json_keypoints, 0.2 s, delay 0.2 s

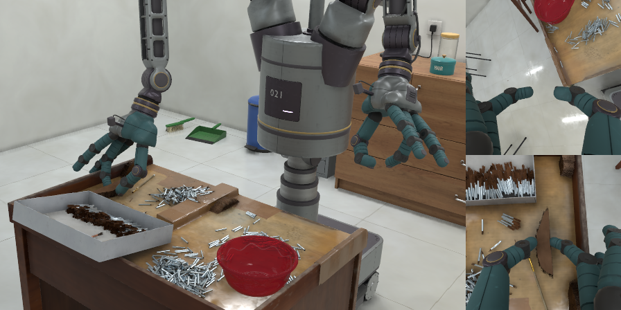R 753 -208 32, 50 -3 -86, -1 -100 3, 29, tips 0 -30 232, 37 146 220, 0 27 235, -37 146 220. L 522 536 225, 50 18 -85, -33 -86 -38, 45, tips 0 38 208, 37 -164 207, 0 -35 211, -37 -164 207. Camera 1824 1072 757, -74 -57 -35, -62 78 3
{"right": {"points": [692.4, -205.1, 136.1, 752.8, -183.9, 31.7, 752.3, -232.7, 32.9], "thumb": [0.0, -30.2, 232.1], "index": [36.8, 146.1, 220.5], "middle": [0.0, 27.0, 235.0], "ring": [-36.8, 146.1, 220.5]}, "left": {"points": [461.8, 515.1, 326.6, 511.2, 508.1, 212.7, 532.9, 564.2, 237.2], "thumb": [0.0, 38.1, 207.7], "index": [36.8, -163.7, 206.7], "middle": [0.0, -35.2, 210.6], "ring": [-36.8, -163.7, 206.7]}}

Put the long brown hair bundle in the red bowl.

{"right": {"points": [692.3, -203.5, 142.8, 752.5, -189.4, 38.5, 752.4, -223.6, 39.4], "thumb": [0.0, -23.7, 230.0], "index": [36.9, 128.4, 230.2], "middle": [0.0, 14.0, 230.8], "ring": [-36.9, 128.4, 230.2]}, "left": {"points": [461.7, 515.4, 326.4, 511.1, 508.2, 212.5, 532.9, 564.7, 237.1], "thumb": [0.0, 38.6, 207.8], "index": [36.9, -163.8, 206.6], "middle": [0.0, -35.6, 210.2], "ring": [-36.9, -163.8, 206.6]}}
